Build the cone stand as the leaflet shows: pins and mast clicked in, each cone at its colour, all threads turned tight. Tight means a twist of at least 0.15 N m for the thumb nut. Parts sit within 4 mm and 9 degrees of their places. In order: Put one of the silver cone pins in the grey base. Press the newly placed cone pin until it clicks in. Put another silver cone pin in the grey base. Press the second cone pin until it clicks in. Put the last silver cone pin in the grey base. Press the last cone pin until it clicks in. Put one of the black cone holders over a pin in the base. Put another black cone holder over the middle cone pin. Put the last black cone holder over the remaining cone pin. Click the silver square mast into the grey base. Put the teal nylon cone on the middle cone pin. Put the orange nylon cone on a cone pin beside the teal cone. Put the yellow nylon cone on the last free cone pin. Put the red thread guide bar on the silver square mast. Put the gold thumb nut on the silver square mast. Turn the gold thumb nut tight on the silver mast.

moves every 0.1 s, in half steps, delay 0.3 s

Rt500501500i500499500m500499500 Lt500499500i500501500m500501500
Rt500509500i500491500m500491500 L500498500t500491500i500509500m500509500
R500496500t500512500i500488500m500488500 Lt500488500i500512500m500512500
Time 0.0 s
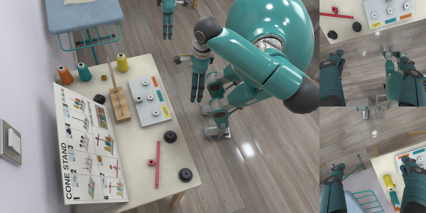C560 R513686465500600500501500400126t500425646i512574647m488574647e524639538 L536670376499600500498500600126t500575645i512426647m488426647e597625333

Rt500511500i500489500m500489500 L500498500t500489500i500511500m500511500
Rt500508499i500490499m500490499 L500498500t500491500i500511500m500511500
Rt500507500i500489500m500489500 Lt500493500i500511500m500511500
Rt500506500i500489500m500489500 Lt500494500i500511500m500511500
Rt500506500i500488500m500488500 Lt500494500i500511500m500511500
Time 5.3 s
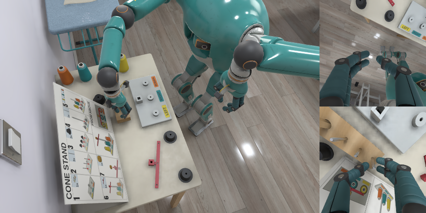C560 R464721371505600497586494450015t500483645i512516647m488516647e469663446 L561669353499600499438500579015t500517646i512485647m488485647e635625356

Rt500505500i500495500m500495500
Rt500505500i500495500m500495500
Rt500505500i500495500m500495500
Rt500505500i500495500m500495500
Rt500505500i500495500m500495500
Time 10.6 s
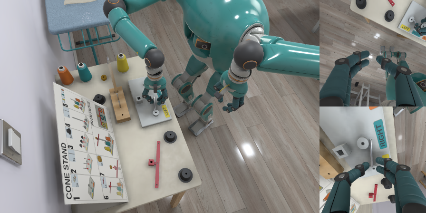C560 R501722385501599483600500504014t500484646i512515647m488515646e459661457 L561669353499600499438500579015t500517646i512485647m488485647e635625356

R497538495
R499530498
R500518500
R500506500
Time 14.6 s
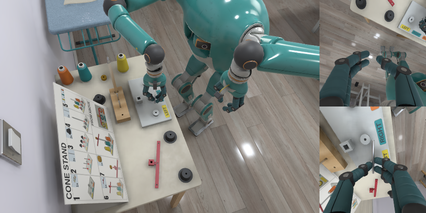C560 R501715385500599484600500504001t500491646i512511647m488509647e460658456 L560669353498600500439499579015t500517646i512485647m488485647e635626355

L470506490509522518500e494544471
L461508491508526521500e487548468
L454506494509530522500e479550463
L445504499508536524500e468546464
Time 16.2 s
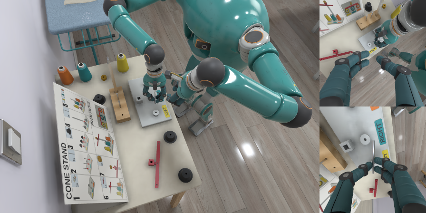C560 R501715385500599484600500504001t500491646i512511647m488509647e460658456 L517669362467589531535481592015t500517646i512485647m488485647e603650334

hold
hold
hold
hold
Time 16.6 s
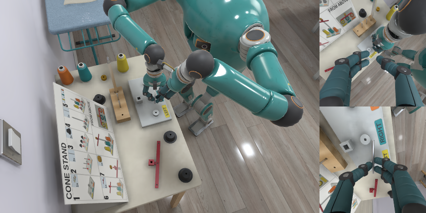C560 R501715385500599484600500504001t500491646i512511647m488509647e460658456 L512667367466589531546487588015t500517646i512485647m488485647e597648335

R500500504504512491500
R502498511507526481500
R501498513508530479500
R501498513508530479500e487506517
R503498512508530479500
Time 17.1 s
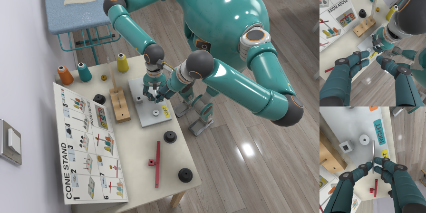C560 R501715385502599485600498500001t500491646i512511647m488509647e459659457 L512667367466589531546486588015t500517646i512485647m488485647e597648335

R503498512508530479500
R501500513508530479500
R501498513508528479500
R504498514508528479500
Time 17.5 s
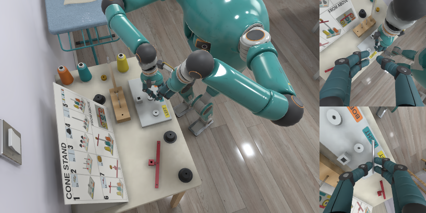C560 R502714388516598488596482477001t500491646i512511647m488509647e457661460 L512667367466589531546486588015t500517646i512485647m488485647e597647335

R502500515508530479500
R501498513508530479500
R501498513508530479500
R501498513508528479500
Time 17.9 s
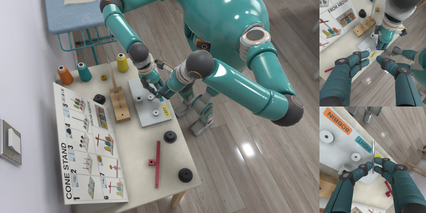C560 R503714391529595489584469455001t500491646i512511647m488509647e454664465 L512667367466589531546486588015t500517646i512485647m488485647e597648335

R501500513508528479500e486510530
R501500513508530479500
R501498513506530480500
R497496511506528480500
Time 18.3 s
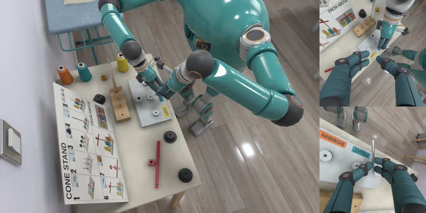C560 R503714394542590486565460436001t500491646i512511647m488509647e451668471 L512667367466589531546486588015t500517646i512485647m488485647e597648335

R494494509508530479500
R492494505508530479500
R491494501508528479500
R491496496508528479500
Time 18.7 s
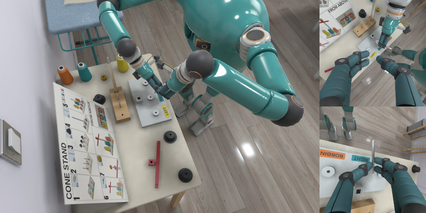C560 R503713397552583480542455421001t500491646i512511647m488509647e448671478 L512667367466589531546486588015t500517646i512485647m488485647e597648335

R491498494508530479500
R492500491508530479500
R492500491508530479500
R491498489506530480500e495504522
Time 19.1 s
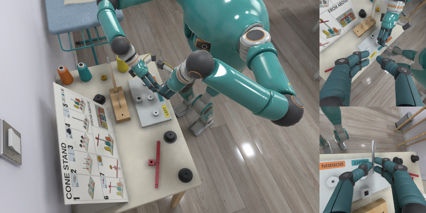C560 R502712397559575472515455412001t500491646i512511647m488509647e446674484 L512667367466589531546486588015t500517646i512485647m488485647e597648335

R491498489506530480500
R494500490508530479500
R494500490507530477500
R492498491505528478500
